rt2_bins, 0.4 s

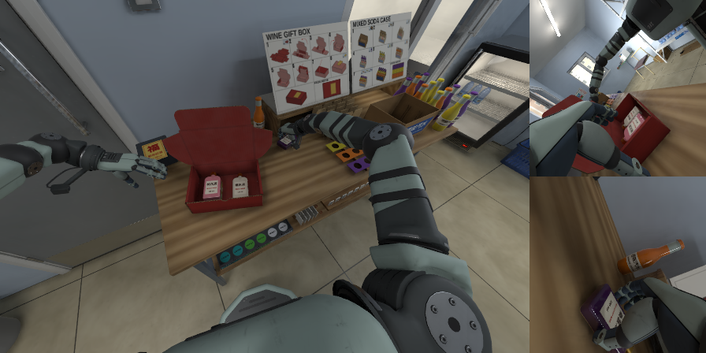R 712 -299 823, 22 -12 -97, 85 52 13, 56, tips 13 5 105, 18 74 106, 3 74 105, -10 70 102. L 516 215 955, -5 -34 -94, 16 92 -35, 81, tips 13 11 103, 18 -89 104, 3 -90 105, -10 -90 102. Base. Camera 128 -21 1366, 59 -17 -79, -28 -96 0

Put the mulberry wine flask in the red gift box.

0 128 129 127 128 128 128 137 130 155 116 128 109 123 129 117 125 128 126 128 128 128 128 128 128 128 0 128 128 128 128 128 128 128 128 128 128 128 128 128 128 128
